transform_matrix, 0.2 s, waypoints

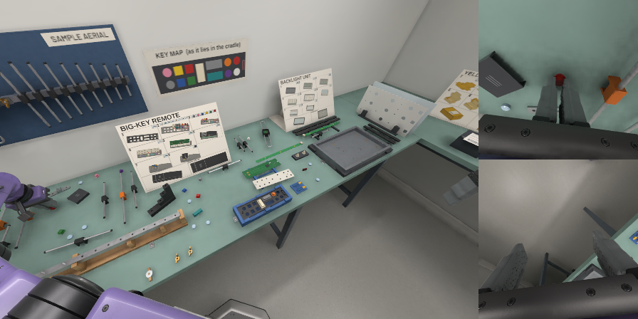R 461 -450 1164, 0 0 -100, 0 100 0, 94. L 297 855 873, 22 20 -95, -67 74 0, 11. Base. Head 14 46. Camera 128 20 1515, 68 17 -72, 25 -97 0
right matrix: -1.000 -0.004 -0.003 0.461 -0.004 1.000 0.004 -0.450 0.003 0.004 -1.000 1.164; gripper: 0.094
left matrix: -0.707 -0.672 0.221 0.297 -0.640 0.741 0.203 0.855 -0.300 0.002 -0.954 0.873; gripper: 0.011
base: 0.000 0.000 0.000
head: 0.248 0.798

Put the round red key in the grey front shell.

left matrix: -0.707 -0.671 0.222 0.296 -0.640 0.741 0.203 0.855 -0.301 0.002 -0.954 0.885; gripper: 0.008
